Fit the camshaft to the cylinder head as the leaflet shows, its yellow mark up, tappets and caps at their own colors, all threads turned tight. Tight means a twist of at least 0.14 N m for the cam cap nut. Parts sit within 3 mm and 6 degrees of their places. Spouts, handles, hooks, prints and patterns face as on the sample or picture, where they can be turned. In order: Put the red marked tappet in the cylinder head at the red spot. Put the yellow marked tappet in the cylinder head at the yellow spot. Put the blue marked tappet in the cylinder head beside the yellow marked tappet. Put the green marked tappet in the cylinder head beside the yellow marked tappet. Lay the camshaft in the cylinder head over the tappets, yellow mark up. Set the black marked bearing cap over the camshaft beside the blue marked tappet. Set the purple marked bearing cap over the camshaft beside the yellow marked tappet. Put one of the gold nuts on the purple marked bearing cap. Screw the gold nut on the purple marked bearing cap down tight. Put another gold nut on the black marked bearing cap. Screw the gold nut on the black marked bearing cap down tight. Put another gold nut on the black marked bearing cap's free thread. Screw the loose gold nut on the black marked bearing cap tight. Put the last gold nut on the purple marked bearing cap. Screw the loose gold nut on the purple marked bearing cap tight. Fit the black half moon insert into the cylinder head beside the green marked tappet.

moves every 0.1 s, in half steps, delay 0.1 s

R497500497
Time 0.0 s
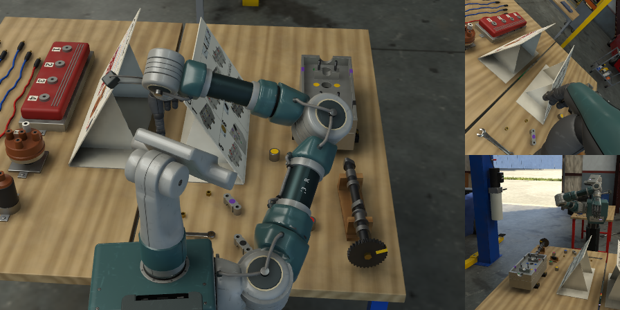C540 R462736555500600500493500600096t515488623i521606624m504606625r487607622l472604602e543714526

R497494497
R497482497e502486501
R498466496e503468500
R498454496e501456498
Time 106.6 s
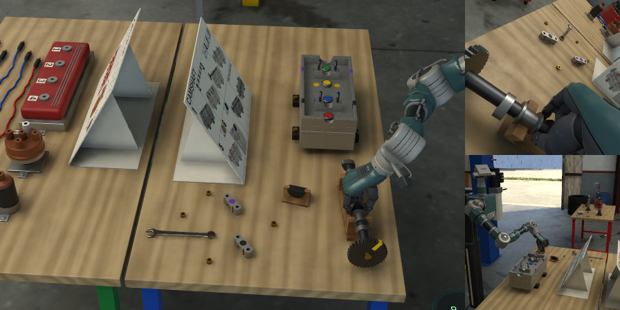C540 R578813565516599501401516498006t515532624i516561625m507545563r490542556l478542551e631772642

R496496499500500472500
R497496497499500476500
R498496499501500483500
R498496499500500490500t502525490i504477490
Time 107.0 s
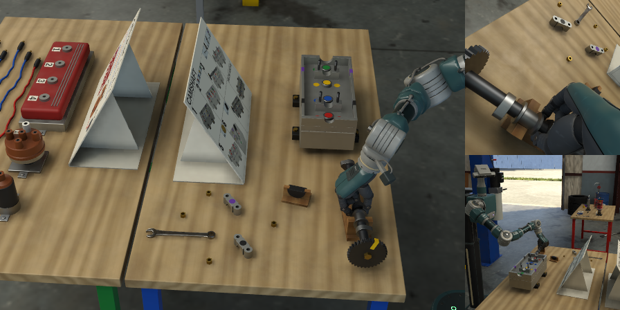C540 R578813565534594501406534498006t515532624i516561625m507545563r490542556l478542551e628769638

R500496497501500496500t500509498i501492498
R501496498t500499500i500501500
Rt500499500i500501500
Rt500499500i500501500
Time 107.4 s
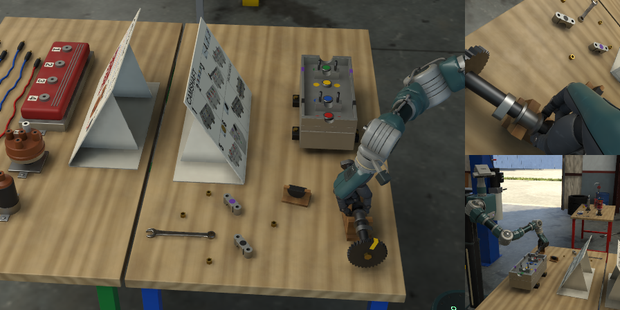C540 R578813565536593501407536497010t515530624i515564625m507545563r490542556l478542551e628769637

Rt500499500i500501500
Rt500494500i500505500m500500502r500499501l500499501
Rt500490499i500510500m500501504r500497503l500500503
Ri500508500m500500505r500498506l500499504
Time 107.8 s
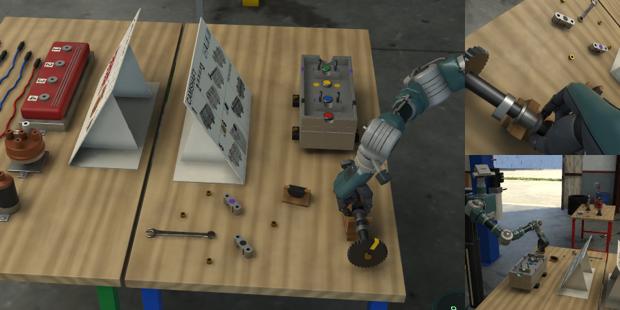C540 R578813565536593501407536498018t515524624i515569625m507545565r490541557l478542552e628769637

Rt500496500i500503500m500498508l501498506
Rt500500501m500498507r500500503
Rr500500502l500499502
Rr500500502l500500502
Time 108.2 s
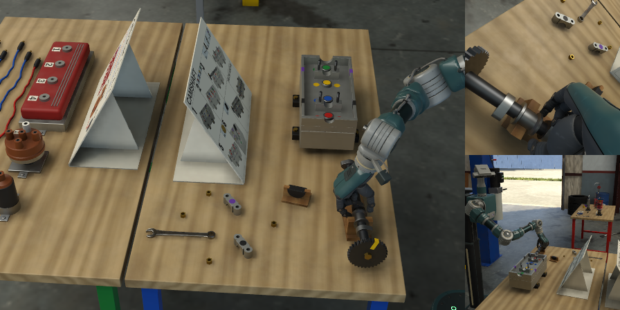C540 R578813565536593501407536498022t515521625i515572625m507543573r490540563l478540558e628769637

Rt500501500r500500502
Rm500500501r500500502
Rr500500502l501499501
hold
hold
R503500500
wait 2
R501500498
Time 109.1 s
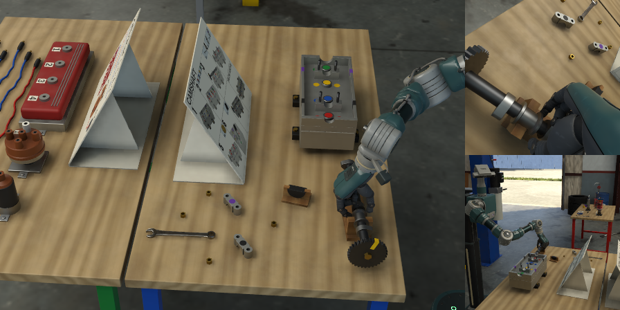C540 R578813565536593501407536498021t515521625i515572625m507543574r490540566l479539560e628769637

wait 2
R501500498499500504500
R504500498500500510500m499501500
R506500499499500517500
R507500498501502524500
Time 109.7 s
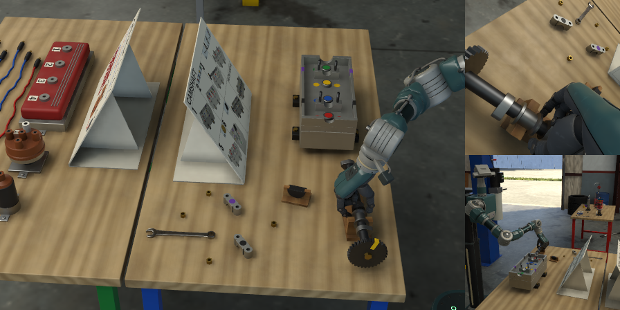C540 R578813565529596500404529497022t515521625i515572625m506544574r490540566l479539560e629770639

R506502499502502530500
R507502498499500533500m500500501
R508504499499500536500
R508504499499500536500
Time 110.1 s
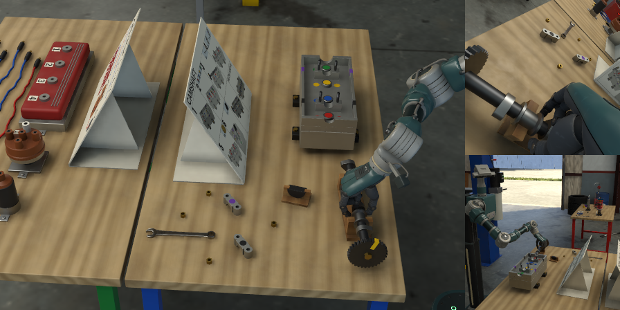C540 R578813565506600500400506498022t515521625i515572625m506544574r490540566l479539560e632774643

R508504499501500534500m501499501e513512519
R507506498501500534500
R507506498499500536500
R507506498499500533500
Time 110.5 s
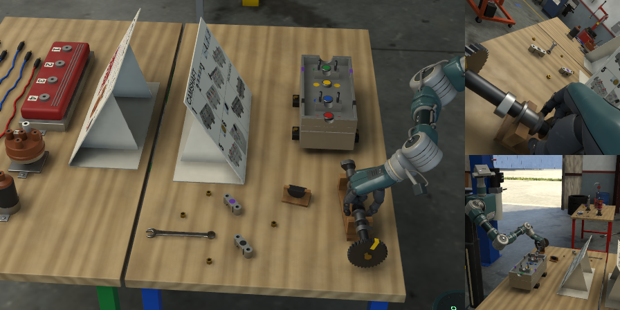C540 R578814565481598500402481499021t515521625i515572625m507543575r490540566l479539560e636777647

R507506498500500526500
R504504498500502518500
R504504498500502513500m499501500
R503502497499500507500
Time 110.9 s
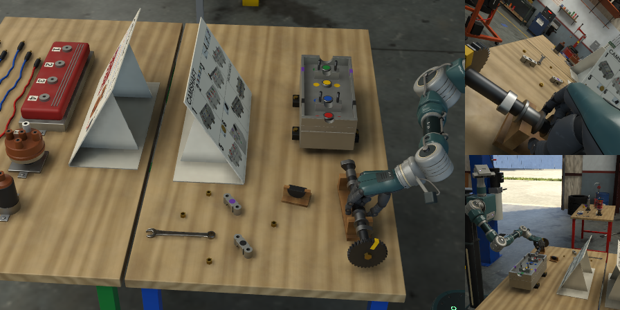C540 R579814565466594500406466500021t515521625i515572625m507543575r490540566l479539560e638779648

hold
hold
Rt500504500i500498500
Rt500506500i499496500
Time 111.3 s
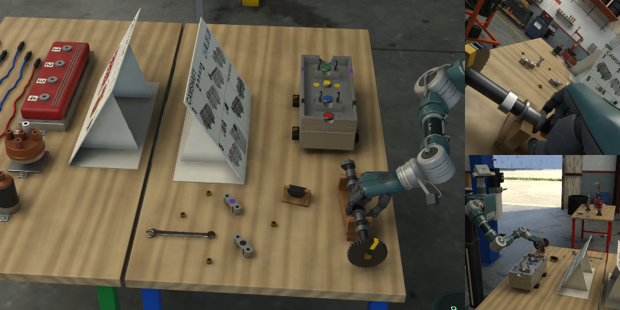C540 R579814565465594500406465499021t515522625i515572625m506544574r490540566l479539560e639779648

Rt500506500i500496500
Rt500506500i500496500
Rt500505500i500495500
Rt500505500
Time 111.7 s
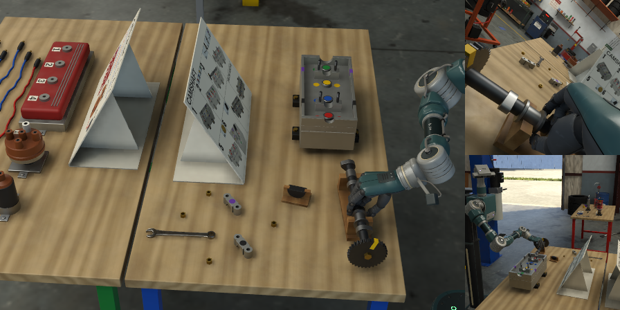C540 R579814565465594500406465499011t515529625i515567625m506544574r490540566l479539560e639779648

Rt500505500i500495500
R501500498t500505500i500495500
Rt500506500i500495500
Rt500506500i500499500
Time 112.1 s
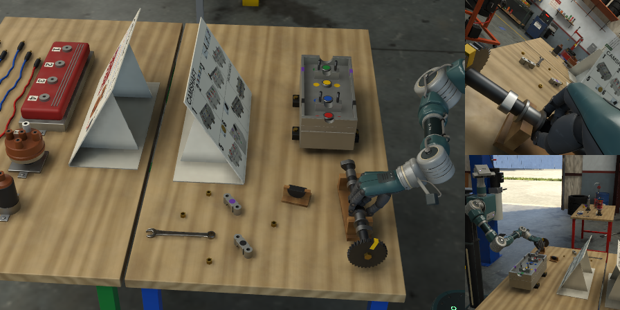C540 R578814565465594500406465499004t515534625i515563626m506544574r490540566l479539560e639779648

Rt501508497i501492497m500500499
Rt503520491i504480492m500500497r500501498l500500498
Rt504531484i506469485r500500497l501500497
Rt503526489i504475490m500500497
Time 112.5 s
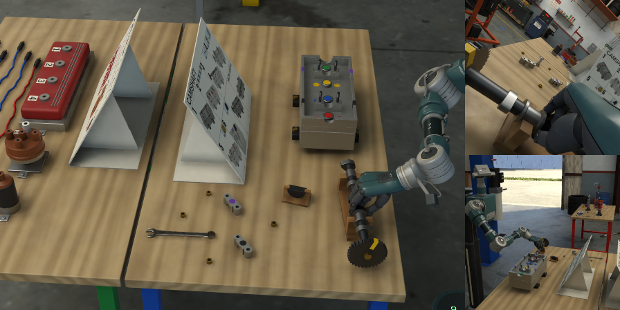C540 R578815565465594500406465499001t516536624i517560625m506544572r490540564l479539558e639779648

Rt502523490i503479491m500500497r500500497l501501497
Rr500500497
Rt502527488i503476489m500500497l500500498
Rt502525489i504477490m500500497r500500497l500500498
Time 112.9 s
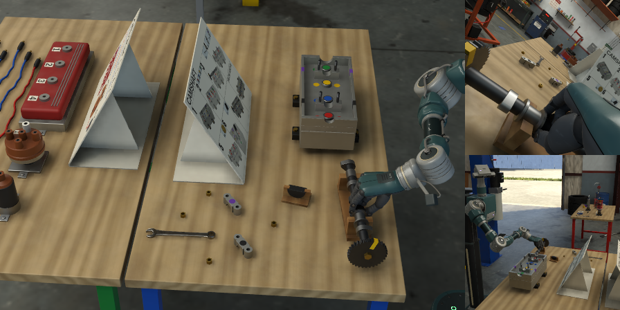C540 R578815565465594500406465499000t515537624i516559625m506545569r490540561l479540555e639779648

Rt503523490i504479491l500500498
Rt503524490i503477490m500500497r500501497l500501498
Rt502527488i502474488m500500497l500501498
Rt502530485i503471485
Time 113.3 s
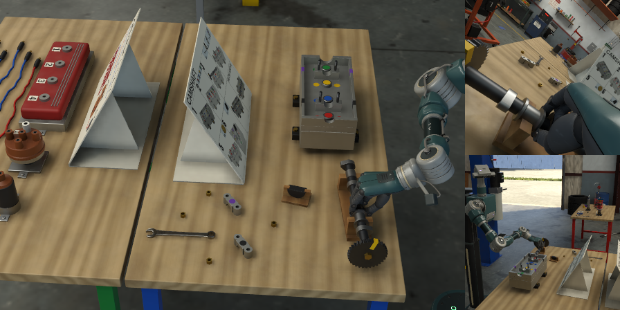C540 R578815566465594500406465500000t517537624i519559625m506545565r490541558l479540553e639779648

Rt502531484i503470484m500500498r499501499l500501499
R503494497t503528487i504474487m500500498l500501499
R503488500t503522491i504479491r500501499
R503480500t503525489i504476489r500501499l500501499e490490502
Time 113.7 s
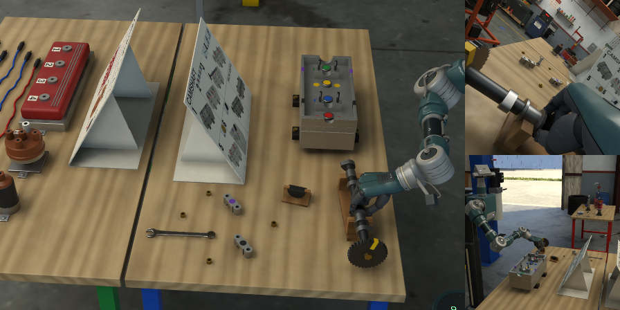C540 R578815565466594500406466499000t516537624i517559625m506545563r490541557l478541551e639779648

R503470497t503529486i504473487r500502499e487486503
R503462497500500503500t503533484i504470485
R503458497i505471485
R504452498
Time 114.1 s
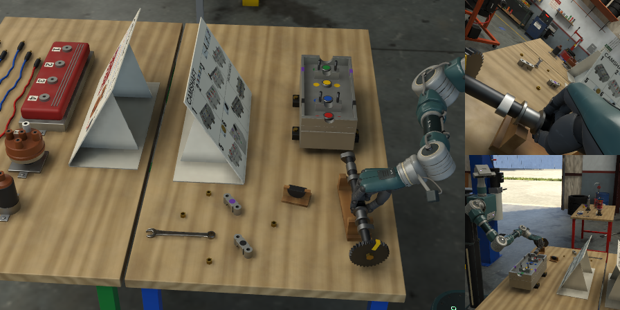C540 R578810565465594500406465499001t515536624i516558625m506545562r490543556l478542551e637777648

R504452498
R504458498
R503468497
R503472497
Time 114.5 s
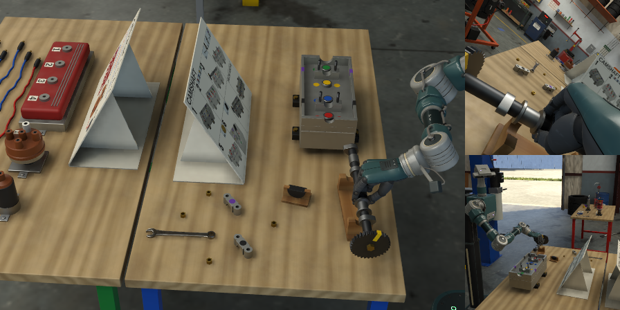C540 R578803565465594500406465499001t515536624i516558625m506545562r490543556l478542551e635776648

R504480498
R504486498
hold
hold
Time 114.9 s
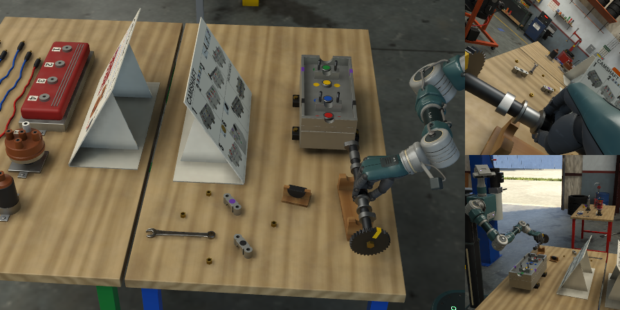C540 R578802565465594500406465499001t515536624i516558625m506545562r490543556l478542551e635776648

R504484498
R504476498
R504460498e486484501
R503446500e482480500
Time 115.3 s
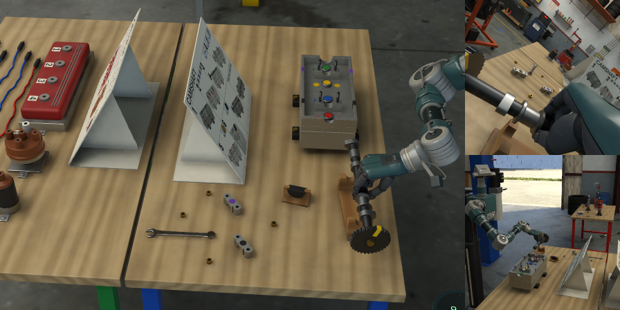C540 R579799565465594500406465499001t515536624i516558625m506545562r490543556l478542551e634774648

R502430507498500499500e481476505
R502420517e481472510
R500420538500502497500e484470529
R496430559498502496500e492470548
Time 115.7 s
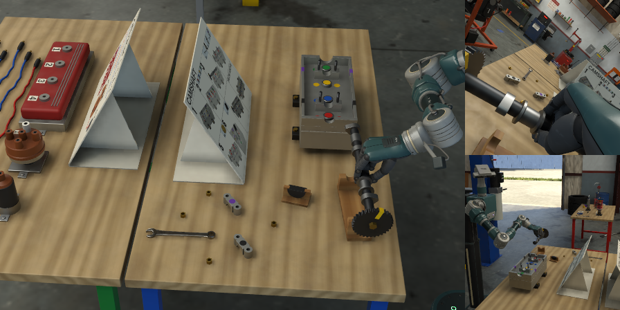C540 R578785569466594500406466500001t515536624i516558625m506545562r490543556l478542551e631769650

R494452577498502493500e505476566
R493468587498502493500e518480576
R492480592498502493500e527482581
R491484590498502493500e531480579
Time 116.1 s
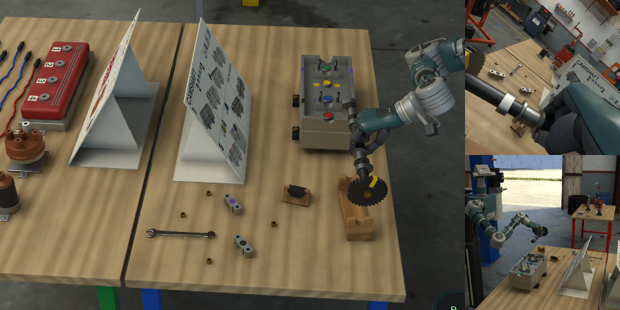C540 R576779587471596499404471501001t515536624i516558625m506545562r490543556l478542551e634765666

R492488589499502492500e535480577
R492488589499504492500e537478574
R494488590498504493500e541472573
R492486589498504493500e543470571
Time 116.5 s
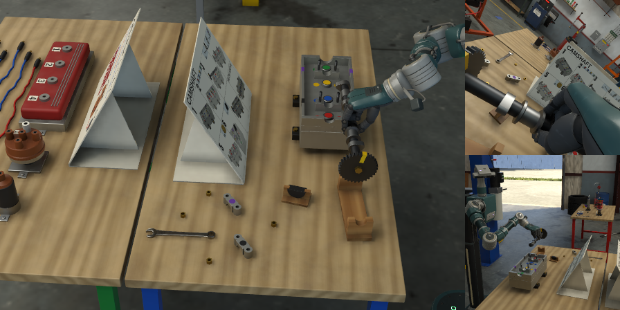C540 R574779607476597498403476504001t515536624i516558625m506545562r490543556l478542551e642761681

R492484589498502493500e545468565
R492484589498502493500t506533483i506472485e546468561
R491484590498502493500e547466556
R492486592498504493500e545466549
